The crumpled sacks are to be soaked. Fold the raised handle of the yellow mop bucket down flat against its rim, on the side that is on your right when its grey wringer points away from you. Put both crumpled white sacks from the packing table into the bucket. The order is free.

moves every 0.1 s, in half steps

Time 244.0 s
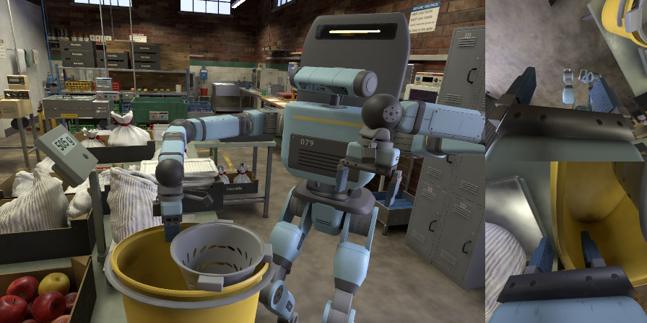C518 R453617437502600493525493404053e440565540 L568566403493599491421500561094e670533420

R500500500500500500500 L599490538510480493500e585506518
L594488536511482494500e579506521
L589488534511484494500e574504524
L571492528508486494500
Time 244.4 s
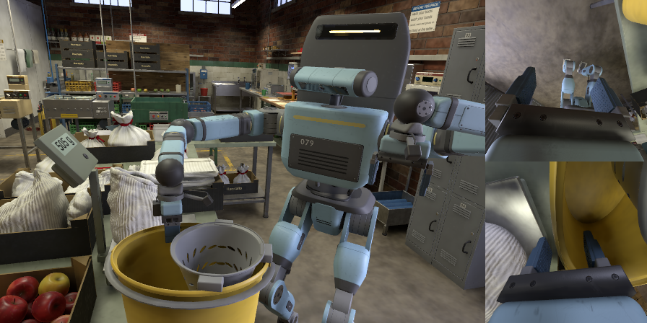C518 R453617437502600493525493404055e440565540 L589563412498600497413499549094e688534425

L552494520506490494500
L525496509
R500502500 L508500502502498499500
hold
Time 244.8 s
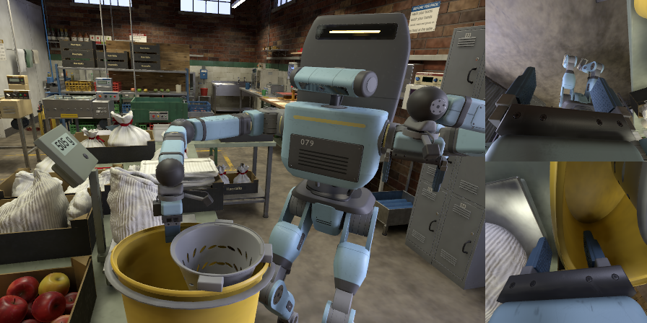C518 R453617437502600493525493404055e440565540 L596563415500600500411500545094e694535427

hold
R498476501
R497450504
R498428508500502500500
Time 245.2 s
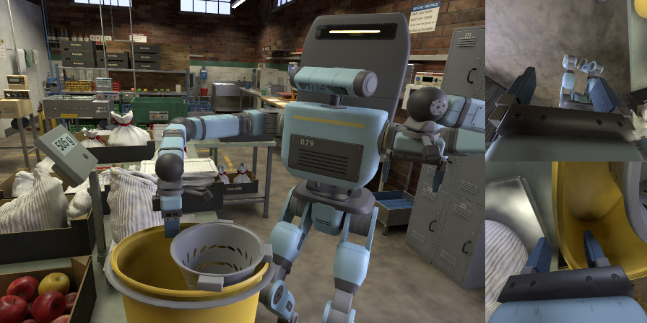C518 R452612437502600493525493404055e440563540 L596563415500600500411500545094e694535427

R496418514500504500500
R490408519499510498500
R485406526500518496500
R480406535500520496500
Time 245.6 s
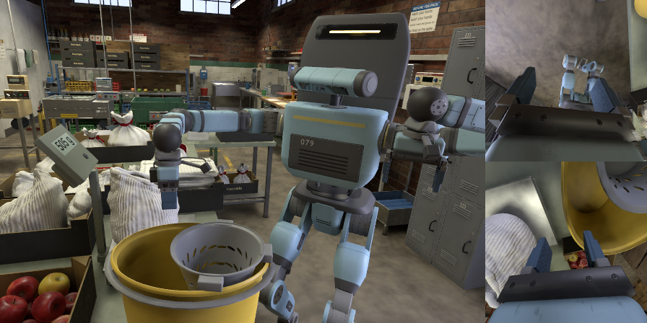C518 R450592442503600493517492402055e437555544 L596563415500600500411500545094e694535427

R477408542500522496500e486456537
R468422555500524496500e481462553
R460440569498524496500
R455466581498522496500
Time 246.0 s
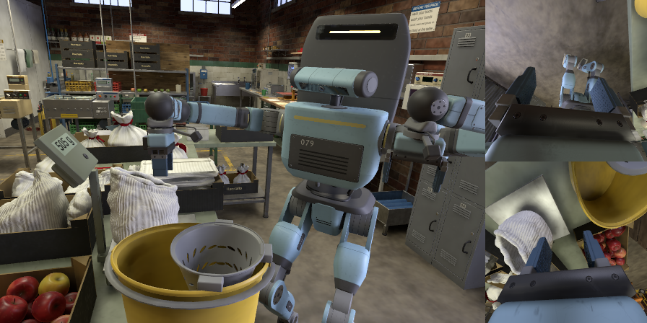C518 R443574454504599491499491400056e433547556 L597563415500600500411500545094e694535427

R449486588500520496500
R449494591500520496500
R450496590500520496500
R450498590500520496500
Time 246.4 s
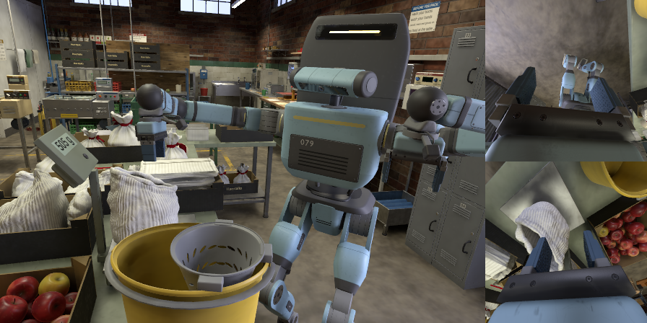C518 R431572474506599489483490402055e427549576 L596563415500600500411500545094e694535427

R449498591500520496500
R449498591501520497500e494504587
R449498591501520497500e499504587
R450498590498520496500e502510585
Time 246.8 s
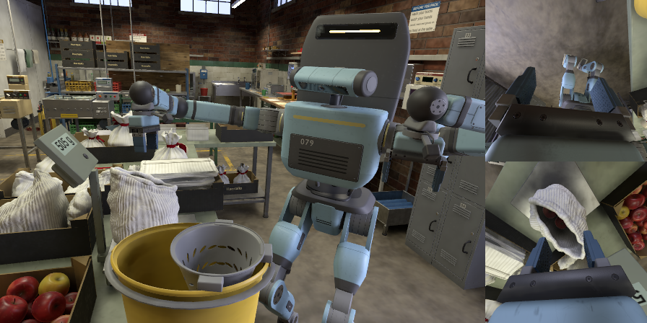C518 R420571494506599488467491406055e425551596 L596563415500600500411500545094e694535427

R450498590498520496500e507510585
R449498591500520496500
R449498591500520496500
R449498591501520497500
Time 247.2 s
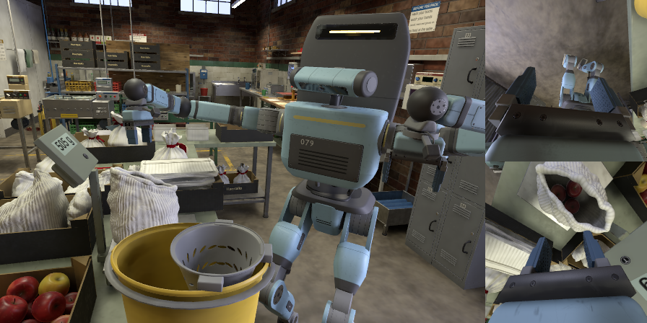C518 R408571514508599486453491412055e427553615 L596563415500600500411500545094e694535427

R449498591501520497500
R448500589498522496500
R444502586498522496500
R436504579500522496500
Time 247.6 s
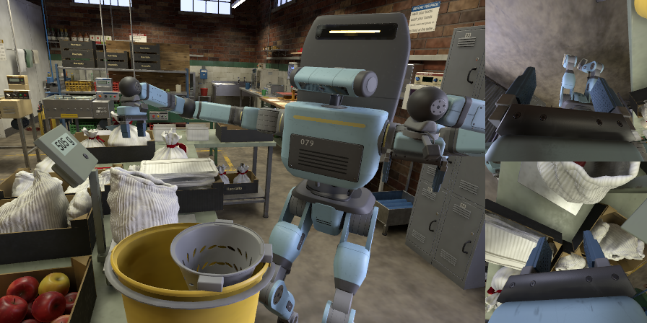C518 R396571534508598483439491422055e431556629 L596563415500600500411500545094e694535427

R427508571500522496500
R416516556500524496500
R409524542500524496500
R404528524501524497500
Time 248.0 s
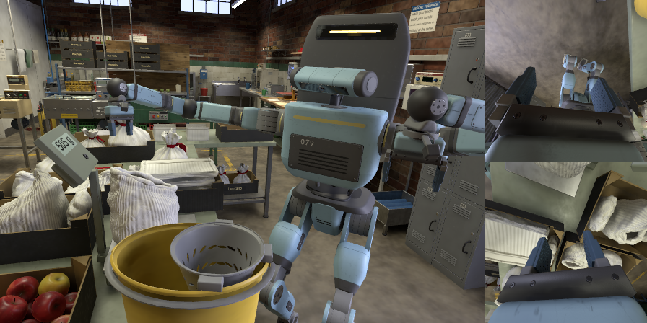C518 R377574547508598481425494434055e432557632 L596563415500600500411500545094e694535427

R402532507499524498500e486490457
R401536494499522498500
R402536486499520498500
R408546476499522498500
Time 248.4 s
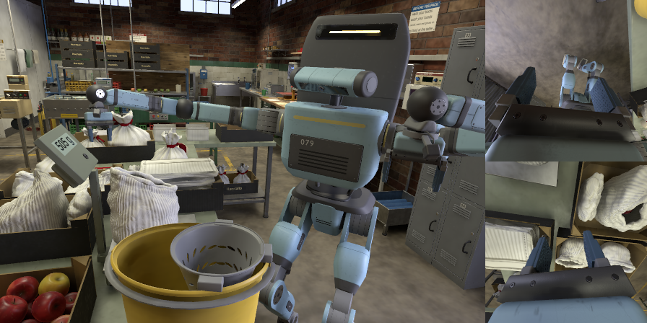C518 R355582547508598479415496448055e428556619 L596563415500600500411500545094e694535427

R416556470501524497525
R433570463501524497500
R450580457499524498500
R471584454499524498500
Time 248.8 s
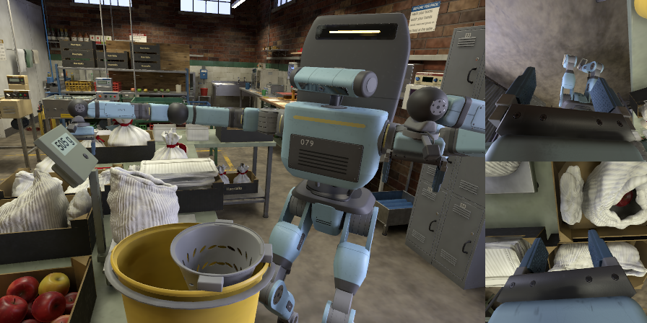C518 R340596540507597478407499464080e425558598 L596563415500600500411500545094e694535427

R489580454499520498500
R500566462499516498500
R504546473500512500500
R503524485
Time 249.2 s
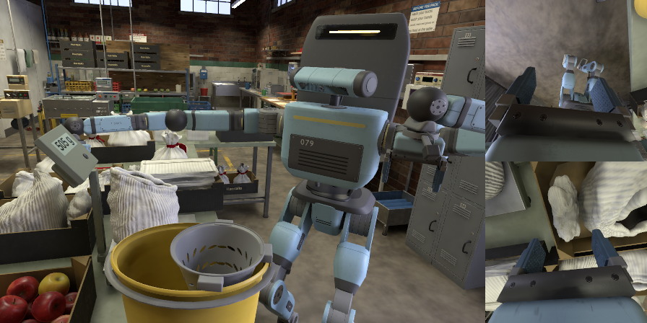C518 R339611532506597477403500477080e425564590 L596563415500600500411500545094e694535427

hold
hold
hold
R504516491
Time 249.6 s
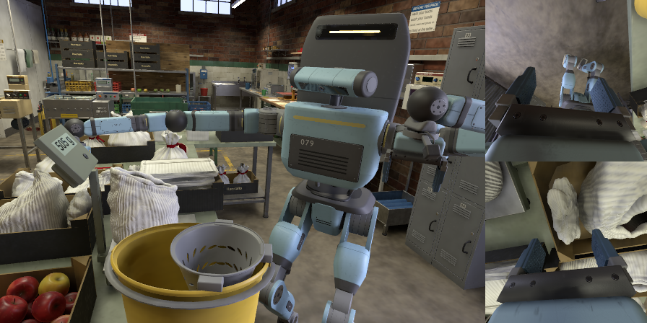C518 R339612531505597476403500477080e425565590 L596563415500600500411500545094e694535427

R507534483
R508548477499500498500
R508554477
R508550482
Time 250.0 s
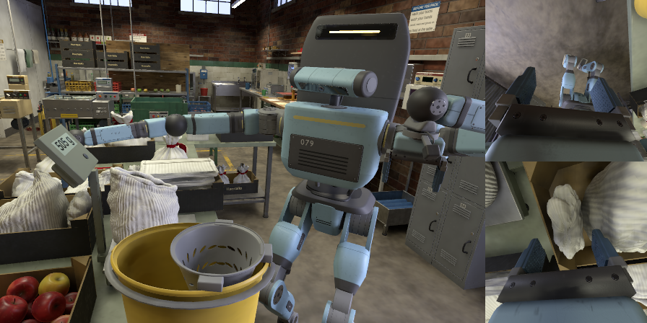C518 R341623526506597476403500477080e425569587 L596563415500600500411500545094e694535427

R506544490
R503540494
R500538496
R501536497
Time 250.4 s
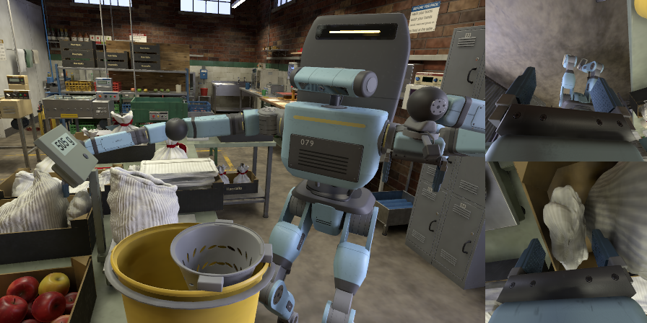C518 R342632525506597476403500477080e426573585 L596563415500600500411500545094e694535427

R500532500
R498520501
hold
R502500499
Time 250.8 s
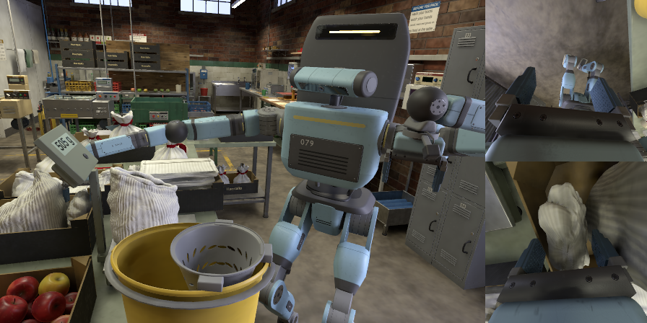C518 R342636525506597476403500477080e426575583 L596563415500600500411500545094e694535427

R502498499500500500460
R500498500500500500460
R500500500500500500460
R500500500500500500460
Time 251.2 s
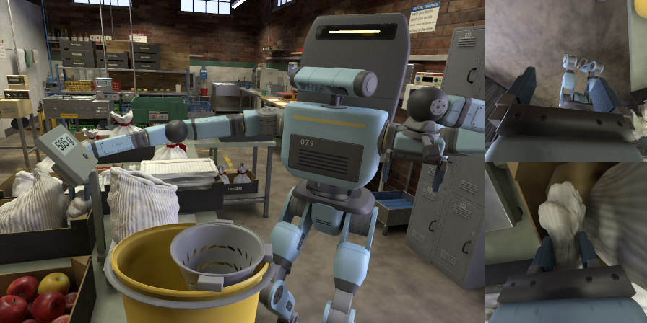C518 R342636525506597476403500477038e426575583 L596563415500600500411500545094e694535427

R500500500500500500490
R500500500500500500490
R500500500500500500490
R500500500500500500490
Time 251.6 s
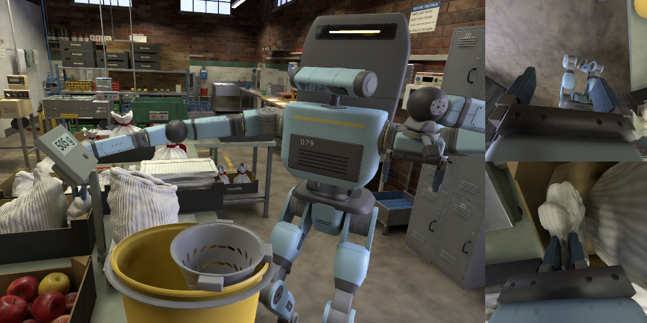C518 R342636525506597476403500477017e426575583 L596563415500600500411500545094e694535427

R500500500500500500492
R500500500500500500492
R500498500500500500490
R500498500500500500495
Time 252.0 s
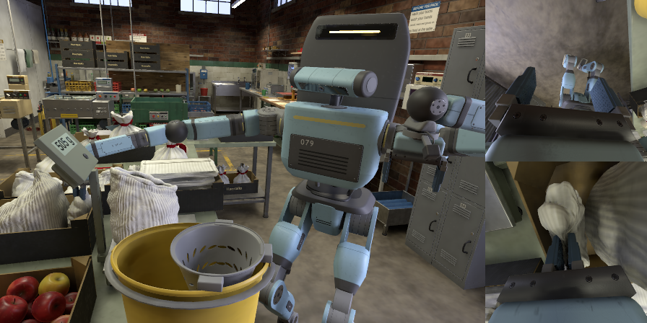C518 R342636525506597476403500477013e426575583 L596563415500600500411500545094e694535427

R500500500500500500495
R500500500500500500494
R500500500500500500494
R500500500500500500494
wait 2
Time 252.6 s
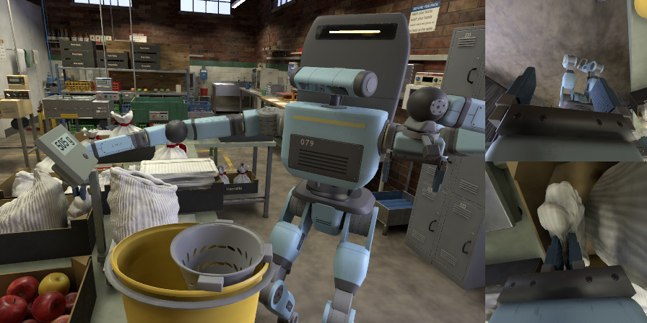C518 R342636525506597476403500477013e426575583 L596563415500600500411500545094e694535427

hold
hold
hold
hold
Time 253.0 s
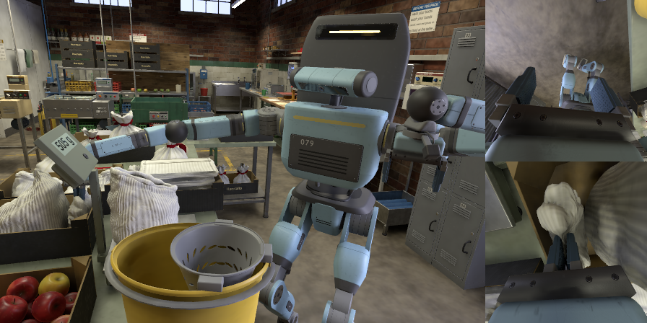C518 R342636525506597476403500477007e426575583 L596563415500600500411500545094e694535427

hold
hold
hold
hold
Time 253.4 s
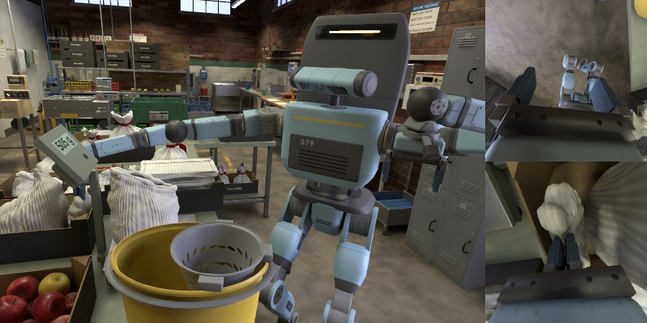C518 R342636525506597476403500477007e426575583 L596563415500600500411500545094e694535427

hold
hold
hold
hold
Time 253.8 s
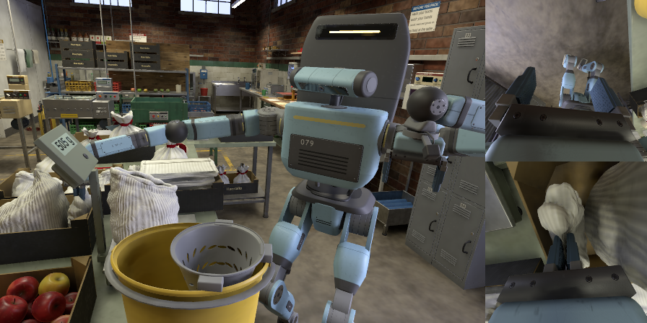C518 R342636525506597476403500477007e426575583 L596563415500600500411500545094e694535427

hold
hold
hold
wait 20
R505478502
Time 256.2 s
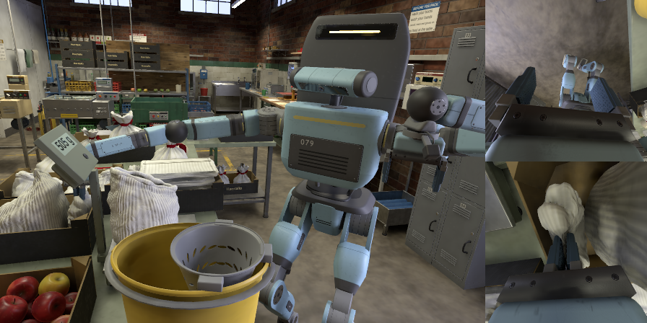C518 R342635525506597476403500477007e426575583 L596563415500600500411500545094e694535427

R509454504
R506438511
R502430512
R499426514
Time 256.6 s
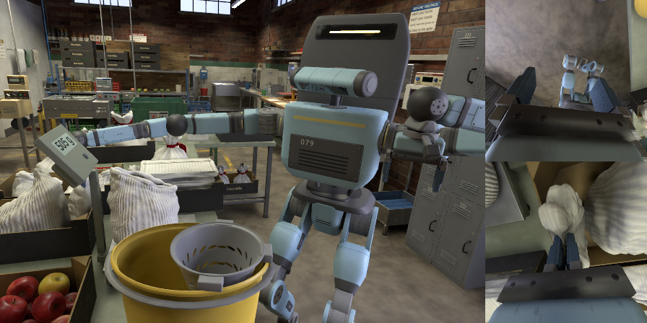C518 R343621527506597476403500477007e425570591 L596563415500600500411500545094e694535427

R497424515
R499422519
R501420520e499462523
R504418520
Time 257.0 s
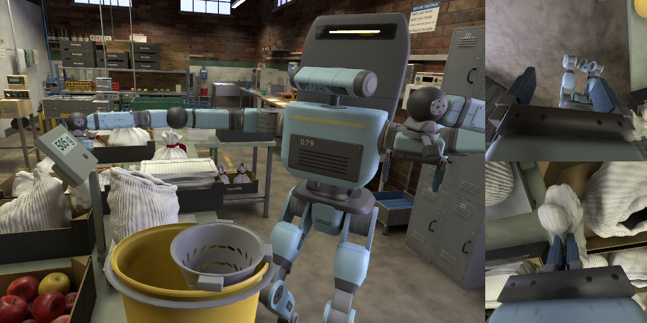C518 R343603531506597476403500477007e425562596 L596563415500600500411500545094e694535427

R509418520
R512420523
R516424521501500502500
R515438519
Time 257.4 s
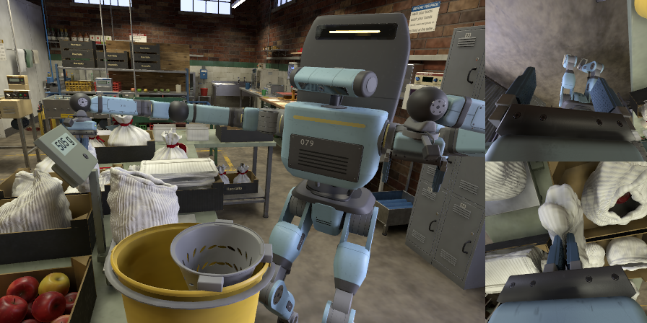C518 R346586536505597476403499477007e425556603 L596563415500600500411500545094e694535427

R512456514
R506478506
hold
hold
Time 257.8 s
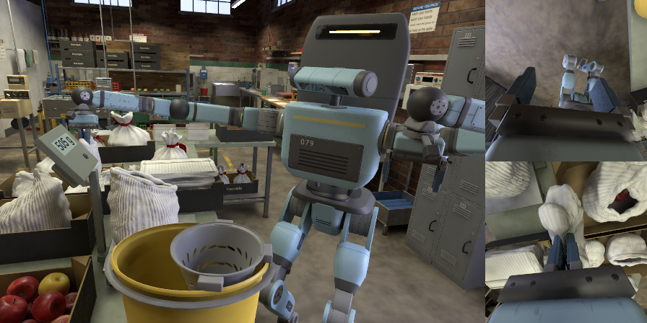C518 R347582538505597477403499477007e425554605 L596563415500600500411500545094e694535427

R500500500
hold
R503496501
R516482505
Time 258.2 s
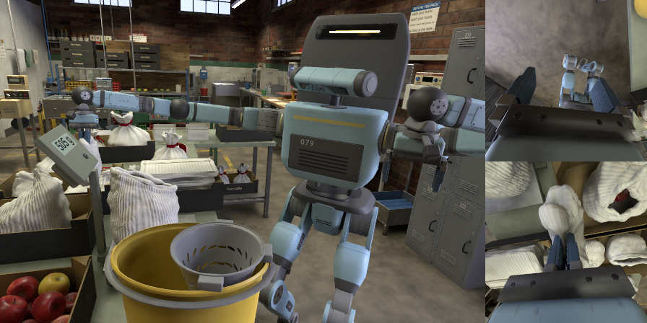C518 R347581538505597477403500477007e425554605 L596563415500600500411500545094e694535427

R533464512499502498500
R551446518499504498500
R563434521
R569428522502504499500
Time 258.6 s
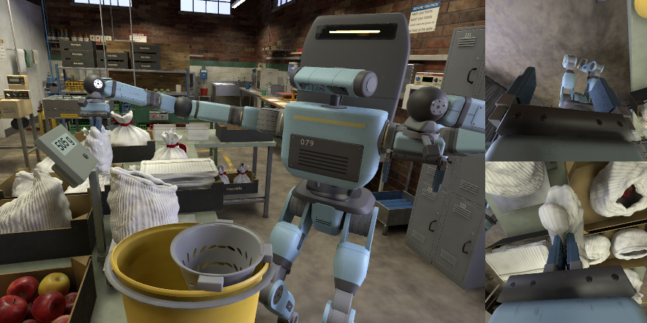C518 R359569542505597476402500480007e427553616 L596563415500600500411500545094e694535427

R570426521501504497500
R570424521501504497500
R572424521501504497500
R576426512501504497500
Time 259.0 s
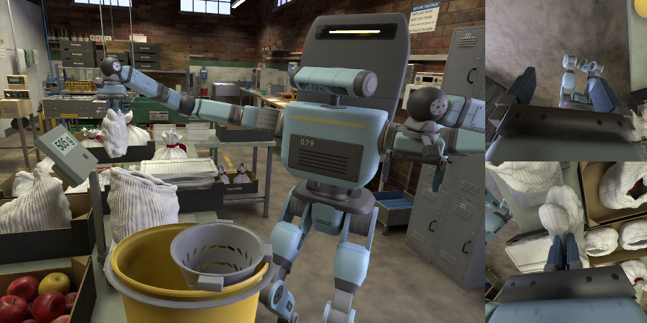C518 R375552547505597476401501483007e430552626 L596563415500600500411500545094e694535427

R578430497501504497500
R578436477501504497500e503484501
R577446457499506498500
R570460436499506498500
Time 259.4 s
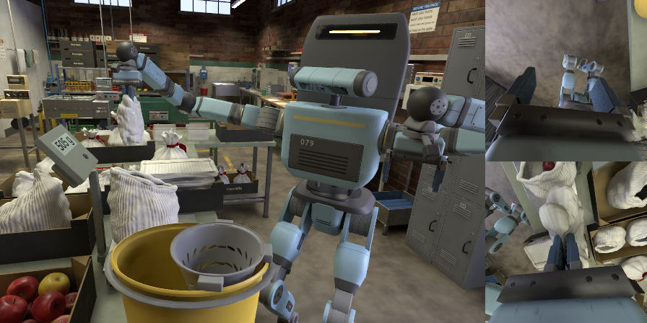C518 R392539540505597476401502487007e430549626 L596563415500600500411500545094e694535427

R559476419501504497500
R549490408501504497500
R540500401501504497500
R538504401499504498500e490476435
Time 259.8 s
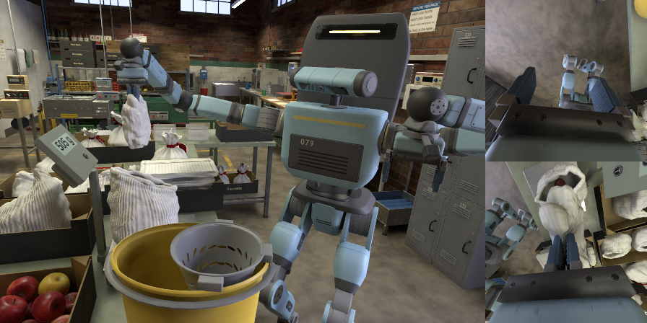C518 R403537520506597477401503491007e428545614 L596563415500600500411500545094e694535427

R536504402499504498500
R536504402499504498500
R535508400
R535506400499504498500
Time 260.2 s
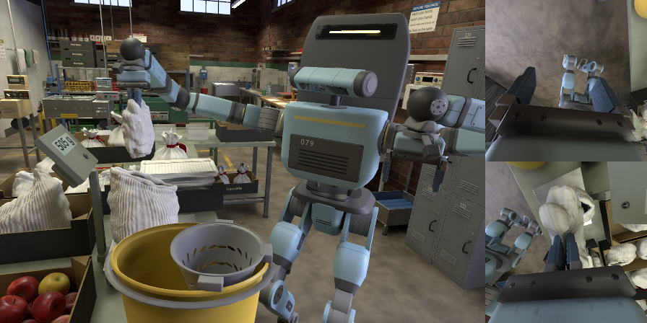C518 R412539498506597476400505493007e427541598 L596563415500600500411500545094e694535427

R536506402
R536506402500504500500
R536504402500504500500e512480421
R536504402500504500500
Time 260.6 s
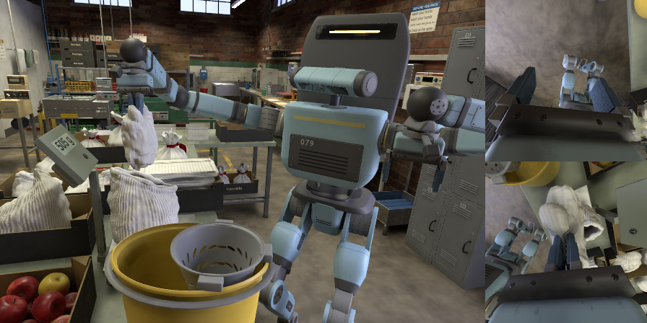C518 R420540475506597477400505496007e429537579 L596563415500600500411500545094e694535427

R536506402497504499500
R536506402497504499500
R534506403500504500500
R534510403500504500500
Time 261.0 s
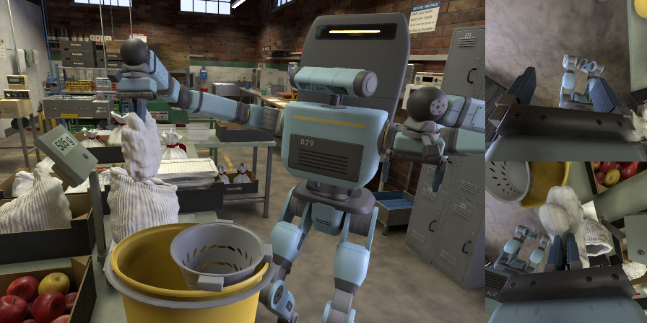C518 R428541453506597476400506500007e434534559 L596563415500600500411500545094e694535427

R536516402499504498500
R534520403499504498500
R534526403500504500500
R533532405500504500500
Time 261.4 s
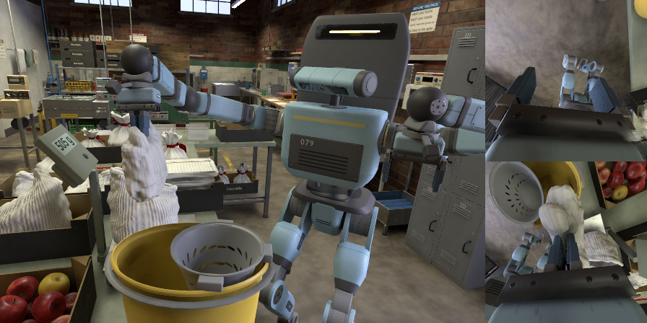C518 R437547431506597476400507503007e445534539 L596563415500600500411500545094e694535427

R533536408498504501500
R530540416498504501500
R528542424499504498500
R520534440
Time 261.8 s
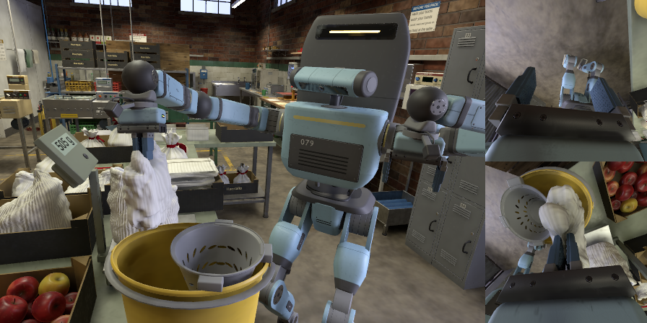C518 R444556413507597476401508505007e458537521 L596563415500600500411500545094e694535427

R513524457498502501500
R507514478
hold
hold
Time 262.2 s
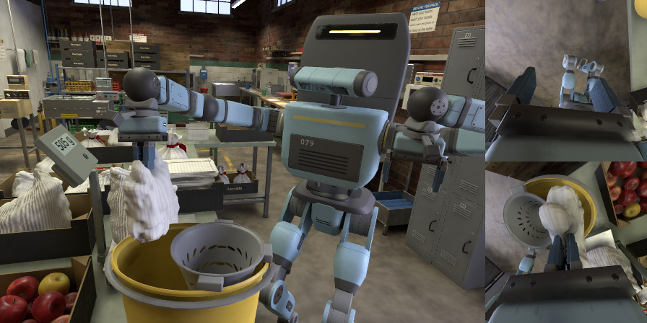C518 R445558409506597475401508506007e465538515 L596563415500600500411500545094e694535427

R498498501
hold
hold
hold
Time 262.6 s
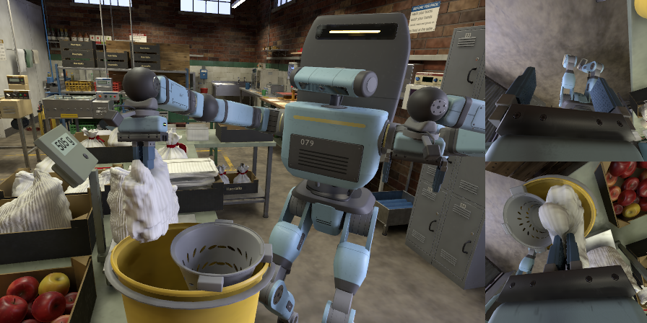C518 R445558409506597475400508506007e465538515 L596563415500600500411500545094e694535427

hold
hold
hold
hold
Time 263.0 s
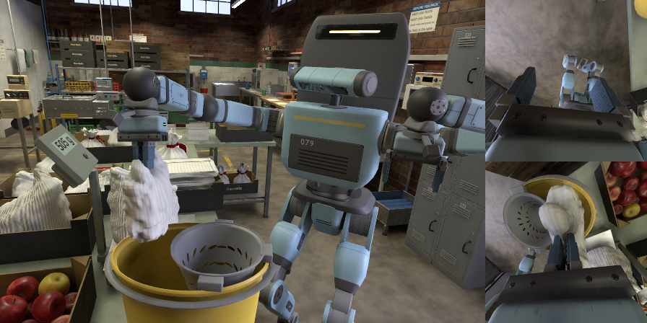C518 R445558409506597475400508506007e465538515 L596563415500600500411500545094e694535427

hold
hold
hold
hold
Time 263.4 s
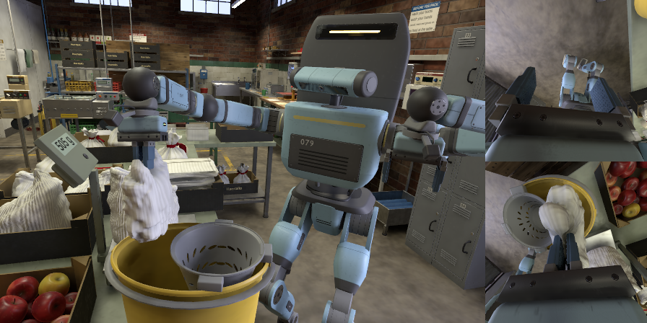C518 R445558409506597475400508506007e465538515 L596563415500600500411500545094e694535427

hold
hold
hold
hold
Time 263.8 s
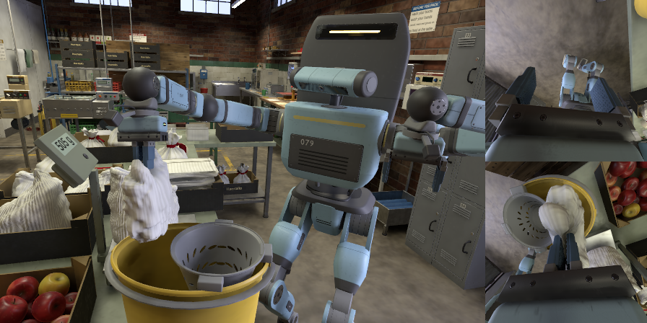C518 R445558409506597475400508506007e465538515 L596563415500600500411500545094e694535427

hold
hold
hold
hold
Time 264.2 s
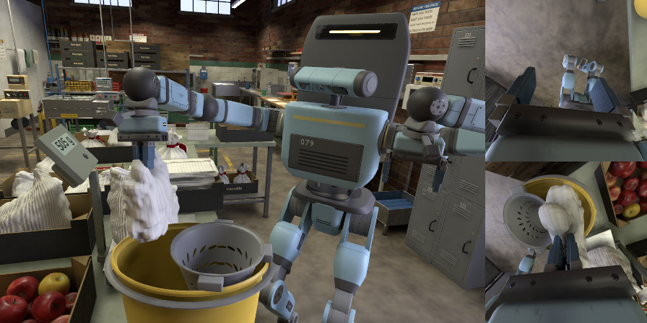C518 R445558409506597475400508506007e465538515 L596563415500600500411500545094e694535427

hold
hold
hold
hold
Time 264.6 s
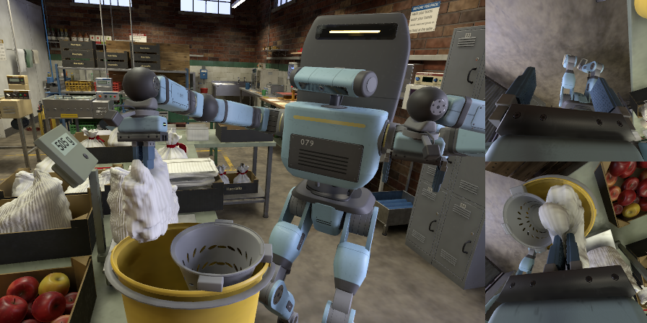C518 R445558409506597475400508506007e465538515 L596563415500600500411500545094e694535427

hold
hold
hold
hold
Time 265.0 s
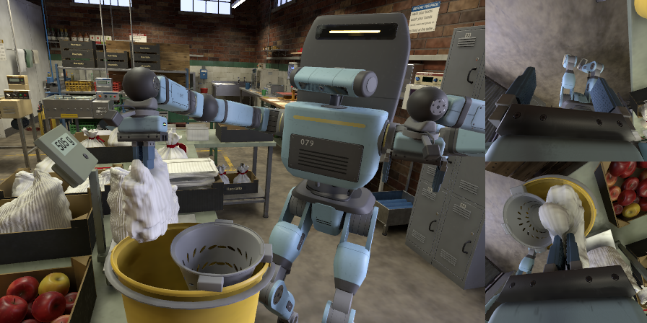C518 R445558409506597475400508506007e465538515 L596563415500600500411500545094e694535427

hold
hold
hold
hold
